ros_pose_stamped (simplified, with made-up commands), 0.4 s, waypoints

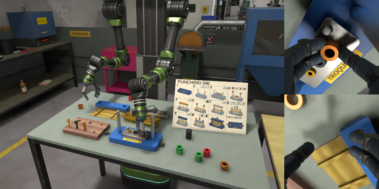R 393 -278 972, 0 0 -100, -86 50 1, 49, tips 0 -34 146, 12 32 147, -12 32 147. L 655 155 945, -9 -4 -99, 88 46 -10, 16, tips 0 16 144, 12 -16 146, -12 -17 146. Base. Camera 1504 453 1540, -87 -29 -40, -31 95 -2
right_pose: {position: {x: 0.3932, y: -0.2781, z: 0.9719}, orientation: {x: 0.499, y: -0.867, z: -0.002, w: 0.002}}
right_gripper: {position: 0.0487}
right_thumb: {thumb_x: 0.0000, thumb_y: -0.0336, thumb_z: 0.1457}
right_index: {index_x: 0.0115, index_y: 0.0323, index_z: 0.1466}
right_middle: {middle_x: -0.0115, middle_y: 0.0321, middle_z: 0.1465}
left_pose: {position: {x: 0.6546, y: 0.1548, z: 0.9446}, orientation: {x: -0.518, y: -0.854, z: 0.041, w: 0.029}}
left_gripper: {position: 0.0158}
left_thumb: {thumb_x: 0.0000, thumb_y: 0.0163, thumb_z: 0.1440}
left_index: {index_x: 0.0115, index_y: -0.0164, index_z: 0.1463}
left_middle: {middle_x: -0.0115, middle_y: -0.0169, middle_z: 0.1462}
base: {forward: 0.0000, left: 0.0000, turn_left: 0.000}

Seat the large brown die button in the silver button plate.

right_pose: {position: {x: 0.3932, y: -0.2781, z: 0.9720}, orientation: {x: 0.499, y: -0.867, z: -0.002, w: 0.002}}
right_gripper: {position: 0.0488}
right_thumb: {thumb_x: 0.0000, thumb_y: -0.0342, thumb_z: 0.1455}
right_index: {index_x: 0.0115, index_y: 0.0322, index_z: 0.1467}
right_middle: {middle_x: -0.0115, middle_y: 0.0326, middle_z: 0.1464}
left_pose: {position: {x: 0.6539, y: 0.1548, z: 0.9433}, orientation: {x: -0.518, y: -0.854, z: 0.041, w: 0.030}}
left_gripper: {position: 0.0230}
left_thumb: {thumb_x: 0.0000, thumb_y: 0.0198, thumb_z: 0.1443}
left_index: {index_x: 0.0115, index_y: -0.0192, index_z: 0.1465}
left_middle: {middle_x: -0.0115, middle_y: -0.0197, middle_z: 0.1463}
base: {forward: 0.0001, left: -0.0001, turn_left: 0.000}
